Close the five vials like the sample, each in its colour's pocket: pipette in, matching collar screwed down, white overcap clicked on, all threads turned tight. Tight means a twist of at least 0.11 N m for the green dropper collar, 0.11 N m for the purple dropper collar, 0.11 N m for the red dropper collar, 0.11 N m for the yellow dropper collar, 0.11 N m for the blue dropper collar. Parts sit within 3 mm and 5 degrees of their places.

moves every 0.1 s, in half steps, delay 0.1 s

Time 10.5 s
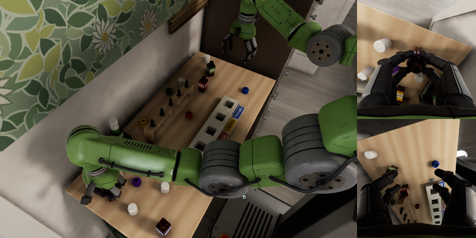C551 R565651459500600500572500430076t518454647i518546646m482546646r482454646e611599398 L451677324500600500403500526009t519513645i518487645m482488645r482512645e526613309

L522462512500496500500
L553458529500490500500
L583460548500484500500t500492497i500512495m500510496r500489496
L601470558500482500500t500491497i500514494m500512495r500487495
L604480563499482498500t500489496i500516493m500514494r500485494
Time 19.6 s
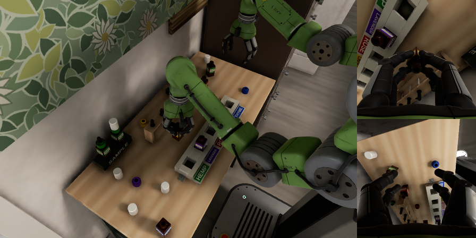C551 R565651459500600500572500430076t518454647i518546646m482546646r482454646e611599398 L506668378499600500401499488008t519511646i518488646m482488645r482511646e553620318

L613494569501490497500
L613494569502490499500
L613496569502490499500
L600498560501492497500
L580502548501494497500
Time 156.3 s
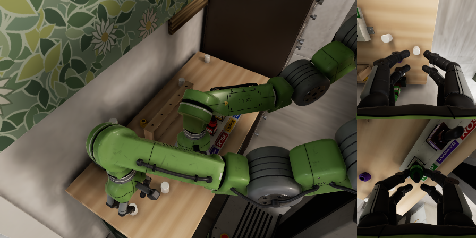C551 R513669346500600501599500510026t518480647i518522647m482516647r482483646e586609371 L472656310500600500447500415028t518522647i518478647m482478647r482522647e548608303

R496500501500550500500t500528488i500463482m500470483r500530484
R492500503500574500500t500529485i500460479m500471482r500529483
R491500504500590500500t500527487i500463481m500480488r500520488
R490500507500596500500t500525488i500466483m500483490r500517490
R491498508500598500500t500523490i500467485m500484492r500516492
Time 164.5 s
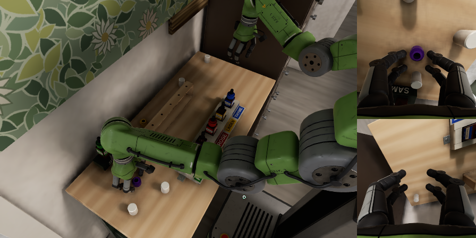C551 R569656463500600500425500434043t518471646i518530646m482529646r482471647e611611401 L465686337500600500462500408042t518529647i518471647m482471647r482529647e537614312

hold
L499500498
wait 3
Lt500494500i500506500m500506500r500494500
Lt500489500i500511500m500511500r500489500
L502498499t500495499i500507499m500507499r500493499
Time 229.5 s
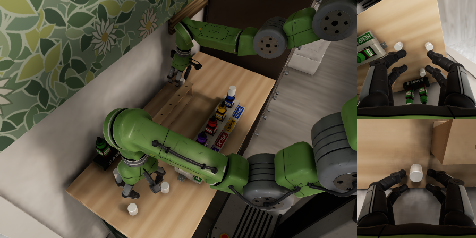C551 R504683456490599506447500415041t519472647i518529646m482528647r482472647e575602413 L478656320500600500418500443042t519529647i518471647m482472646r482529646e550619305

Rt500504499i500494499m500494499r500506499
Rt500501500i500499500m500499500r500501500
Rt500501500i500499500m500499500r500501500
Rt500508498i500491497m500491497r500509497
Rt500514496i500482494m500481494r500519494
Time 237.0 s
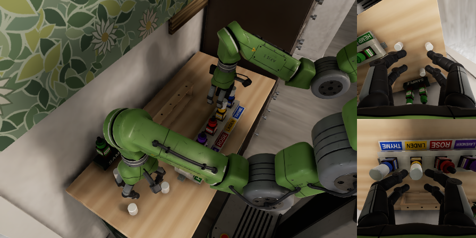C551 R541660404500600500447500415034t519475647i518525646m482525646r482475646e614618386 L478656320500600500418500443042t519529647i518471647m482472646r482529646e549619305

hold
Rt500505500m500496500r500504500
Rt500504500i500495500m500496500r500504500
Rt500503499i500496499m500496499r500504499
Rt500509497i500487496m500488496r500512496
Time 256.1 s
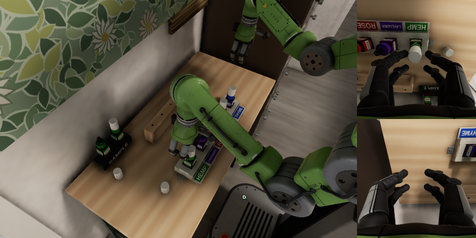C551 R569656463500600500447500415034t519475647i518525647m482525646r482475646e611610400 L509661352501600502447502415035t518526647i518475647m482475647r482525646e565622304

L451448492501504502500
L423468489501508502500
L399500486499510503500
L388528483501510504500
L388542483501508504500
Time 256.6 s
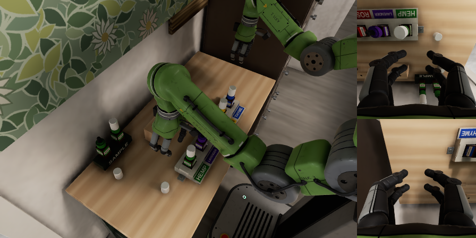C551 R569656463500600500447500415034t519475647i518525647m482525646r482475646e611610400 L493653350500600502442502418042t518529647i518471647m482471647r482529646e554618310

L393550484502508506500
L398554484502508506500
L401558484503508505500
L403560485503508505500
L415552487502508506500
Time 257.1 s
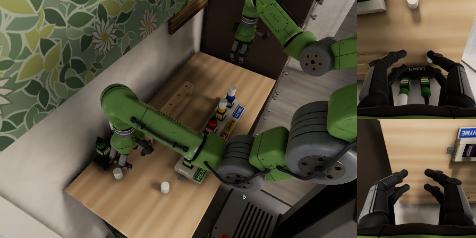C551 R569656463500600500447500415034t519475647i518525647m482525646r482475646e611610400 L464666346498600503436501423042t518529647i518471647m482471647r482529646e536615314

L434540491502506506500
L461526495
L484512498
hold
hold
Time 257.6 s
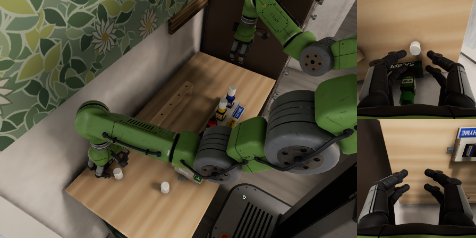C551 R569656463500600500447500415034t519475647i518525647m482525646r482475646e611610400 L449676344496600504433501426042t518529647i518471647m482471647r482529646e525610316

Le503488501
hold
hold
L503508501
L505522504
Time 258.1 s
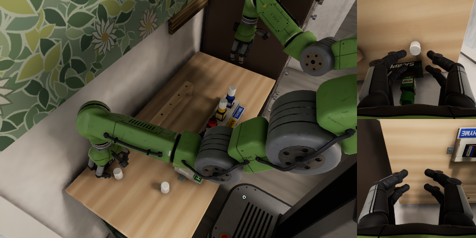C551 R569656463500600500447500415034t519475647i518525647m482525646r482475646e611610400 L449676344495600504433500426042t518529647i518471647m482471647r482529646e525610316

L505532504501502502500
L502534503
L503526501
hold
L502500499
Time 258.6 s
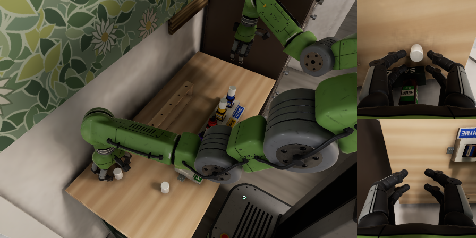C551 R569656463500600500447500415034t519475647i518525647m482525646r482475646e611610400 L450683345495600505432500426042t518529647i518471647m482471647r482529646e525610316

hold
Lt500499500i500501500m500501500
Lt500494500i500506500m500506500r500494500
Lt500489500i500511500m500512500r500489500
Lt500493500i500507500m500508500r500492500
Lt500495499i500508498m500508498r500493499
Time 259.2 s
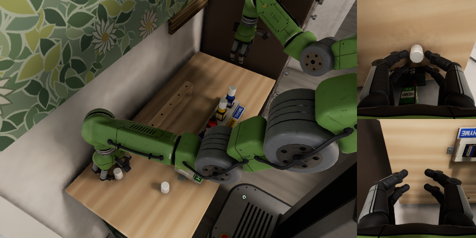C551 R569656463500600500447500415034t519475647i518525647m482525646r482475646e611610400 L450684345495600505432500426028t518521647i518478647m482478647r482523646e525610316

Lt500498500i500503500m500502500r500499500
Lt500497499i500504499m500503499r500497499
Lt500491498i500512497m500511497r500490497
Lt500486495i500521492m500519493r500481493
Lt500484493i500523490m500520491r500480492
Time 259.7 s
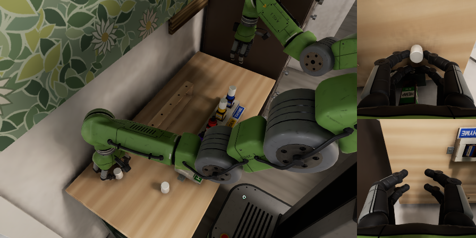C551 R569656463500600500447500415034t519475647i518525647m482525646r482475646e611610400 L450684345495600505432500426022t518519646i518481647m482487645r482515645e525610316

Lt500484494i500522491m500513495r500487495
L506482501t500488496i500517494m500504499r500496499
L512458504t500491497i500514495m500500501r500500501
L539438512t500492497i500511496m500498501r500502501
L576428524t500494498i500508498m500496502r500504502
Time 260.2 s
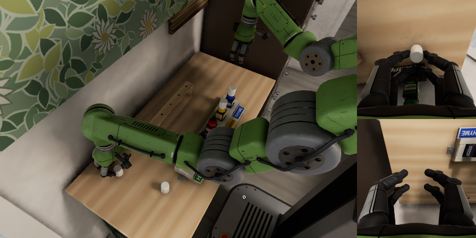C551 R569656463500600500447500415034t519475647i518525647m482525646r482475646e611610400 L451678346494600505432500426021t518518647i518481646m482494643r482508643e527611316

L603430535t500495499i500506498m500494502r500506502
L614440542t500496499i500505499m500494502r500506502
L620450543t500497499i500505499m500495502r500505502
L620458543i500504499m500496501r500504501
L620462543t500497499r500503501
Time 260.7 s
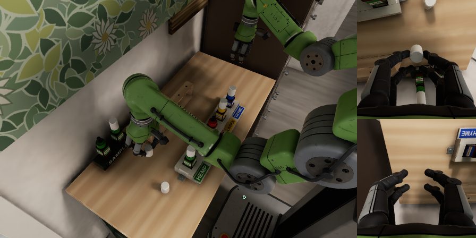C551 R569656463500600500447500415034t519475647i518525647m482525646r482475646e611610400 L479662356493600505432499426023t518519647i518480647m482487645r482514645e545618314

L621466542
L621468542t500496499i500506498m500501500r500499500
L623472543t500495498i500508497m500503499r500497499
L609480538t500494498i500509497r500496499
L585494527i500508498
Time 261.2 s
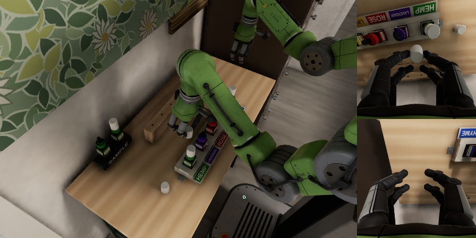C551 R569656463500600500447500415034t519475647i518525647m482525646r482475646e611610400 L511653368494600505432499426022t518519647i518481647m482487645r482515645e560620310

L553502518r500499500
L523504506t500495499i500507498
Lr500501500
Lt500496499i500506498m500499500r500502500
Li500505499m500498501
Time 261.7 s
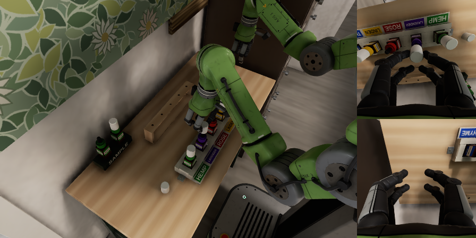C551 R569656463500600500447500415034t519475647i518525647m482525646r482475646e611610400 L520653371495600505432500426022t518519647i518480647m482488645r482513645e563620309

L502500499t500497499m500497501r500503501
Li500504499m500497501r500503501
Lt500498499i500504499
L499504498499500498500
L498512497496498498500t500497499
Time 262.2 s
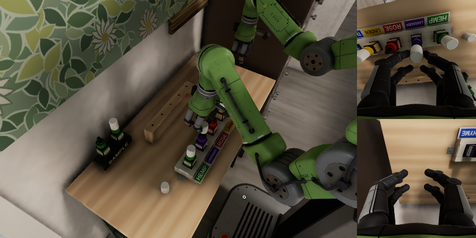C551 R569656463500600500447500415034t519475647i518525647m482525646r482475646e611610400 L520653371495600505432500426023t518519647i518480647m482485646r482517646e563620309

L501520497496498498500t500495499i500507498m500502500r500498500
L501528497t500494498i500509497m500504499r500496499
L502528499t500494498r500495498
L502526499r500498499
L503518498t500496499i500506498m500499500r500501500
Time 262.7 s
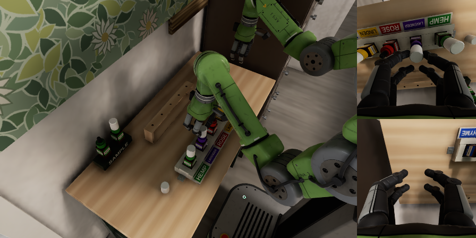C551 R569656463500600500447500415034t519475647i518525647m482525646r482475646e611610400 L520660371496600503433499426022t518518647i518480647m482488645r482513645e563621309

Lt500497499m500498501r500503501
Li500505499m500497501r500503501
Lt500497499i500504499r500503501
hold
L501500497t500499500i500502500r500501500
L501502497t500501500i500501500m500501500r500499500
Li500499500m500500499r500500499
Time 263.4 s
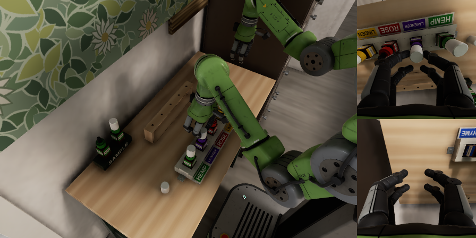C551 R569656463500600500447500415034t519475647i518525647m482525646r482475646e611610400 L520661371496600503433499426023t518519647i518480647m482486646r482517646e564622308

L501500497t500502500i500498500m500499500r500501500
Lt500502500i500497500m500497500r500502500
L501498497t500504500i500496500m500496501r500504501
L502488499t500504500i500496500m500491501r500506501
L502474499m500492501r500506501
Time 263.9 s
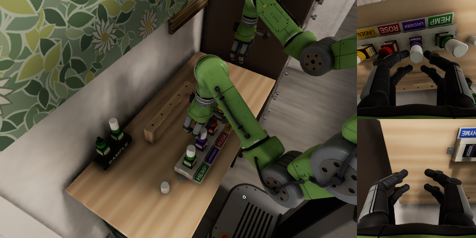C551 R569656463500600500447500415034t519475647i518525647m482525646r482475646e611610400 L520661371496600503433499426031t518523647i518476647m482483646r482518646e564622308

L504466502i500499499m500493500r500505500
L510466508498500497500m500496500
L514474514497500495500r500502500
L518484519497500495500
L517494518497500495500
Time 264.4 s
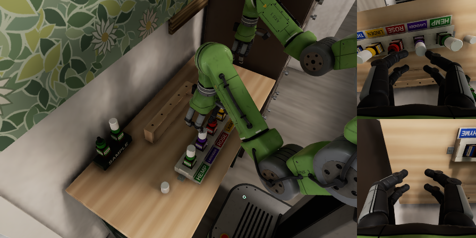C551 R569656463500600500447500415034t519475647i518525647m482525646r482475646e611610400 L522654373498600501433500426034t518525647i518475646m482475646r482524646e562620311

L512502511
L505512504
L501522497
L499528496
L502532496t500501500
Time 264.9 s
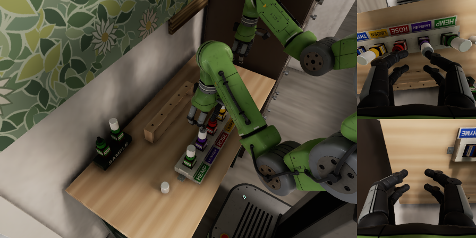C551 R569656463500600500447500415034t519475647i518525647m482525646r482475646e611610400 L524656376500600500433500426033t519524646i518475646m482475646r482524646e561620313

L504534495
hold
L501518494t499503503
L501496494t499503504
L495484489t499503504
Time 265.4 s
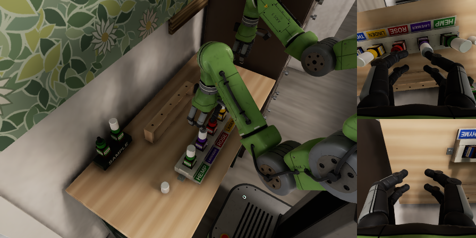C551 R569656463500600500447500415034t519475647i518525647m482525646r482475646e611610400 L524657376499600498433498426033t518524644i518475646m482475646r482524646e561620314

L486482478t500503503
L481492472t500501501
L485506474t501499499
L492522484
L497530495
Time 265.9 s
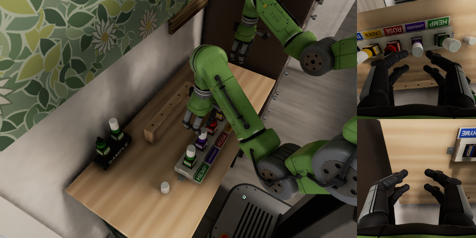C551 R569656463500600500447500415034t519475647i518525647m482525646r482475646e611610400 L520656371500600500433500426035t518526647i518475646m482475646r482524646e561620312

L500526500
hold
L502502499
hold
hold
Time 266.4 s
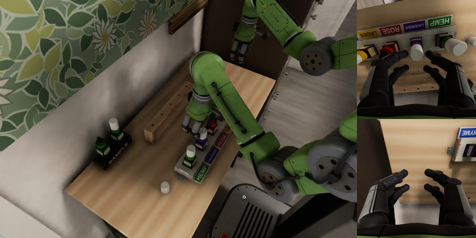C551 R569656463500600500447500415034t519475647i518525647m482525646r482475646e611610400 L520661371500600500433500426035t519525647i518475646m482475646r482524646e562621310

hold
Lt500496500i500503500m500503500r500497500
Lt500495500i500504500m500504500r500496500
Lt500495500i500504500m500504500r500496500
Lt500495500i500504500m500504500r500496500
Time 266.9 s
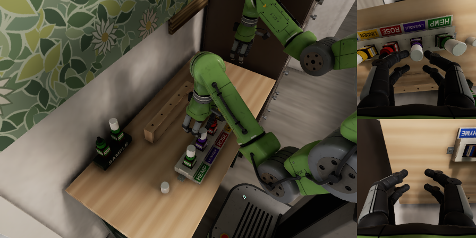C551 R569656463500600500447500415034t519475647i518525647m482525646r482475646e611610400 L520661371500600500433500426028t519522647i518478646m482478646r482522646e562621310

Li500504500m500504500r500496500
Lt500496499i500506499m500506499r500494499
Lt500490496i500514495m500513495r500487495
Lt500485494i500521492m500519492r500481492
L501498497t500488495i500518493m500513494r500487494
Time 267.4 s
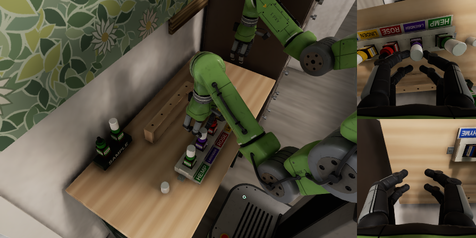C551 R569656463500600500447500415034t519475647i518525647m482525646r482475646e611610400 L520661371500600500433500426022t519518646i518481646m482488644r482512644e562621310

L501488497t500488496m500506498r500494498
L502480499t500490496i500514495m500501500r500499500
L502484499t500491497i500512496m500499501r500501501
L501492497t500492498i500510497m500498502r500502502
L501496497t500493498i500509498m500497502r500503502
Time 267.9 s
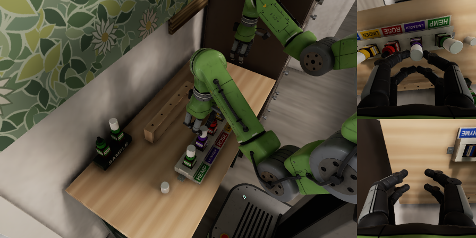C551 R569656463500600500447500415034t519475647i518525647m482525646r482475646e611610400 L520658371500600500433500426021t519518646i518481646m482493642r482507642e562621311

Lt500494498i500508498m500496502r500504502
Lt500495498i500506498m500495501r500505501
Lt500497499i500505498m500495501r500505501
L501500497t500498499i500504498m500495501r500505501
L501510497i500504499m500496501r500504501
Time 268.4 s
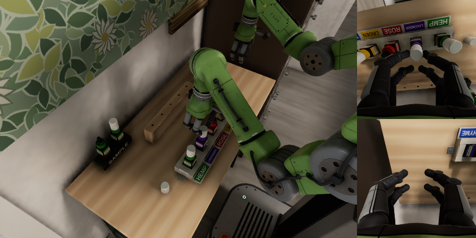C551 R569656463500600500447500415034t519475647i518525647m482525646r482475646e611610400 L520658371500600500433500426023t519518647i518480647m482487645r482513645e562621311

L502516499t500496498i500507498m500500501r500500501
L502514499t500492498i500511497m500505499r500495499
L501506497t500490497i500513496m500509497r500491497
L501502497i500513496
Lt500492498i500512497m500503499r500497499
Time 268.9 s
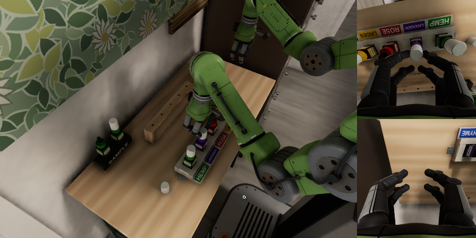C551 R569656463500600500447500415034t519475647i518525647m482525646r482475646e611610400 L520661371500600500433500426021t519518647i518481646m482490644r482509644e562621310

Lt500494498i500509497m500498501r500502501
Lt500495499i500507498m500495502r500505502
Lt500497499i500504499m500496501r500504501
L502502499t500499500i500501500m500501500r500499500
Lt500500499i500499500m500503499r500497499
Lt500501500i500499500m500502499r500498499
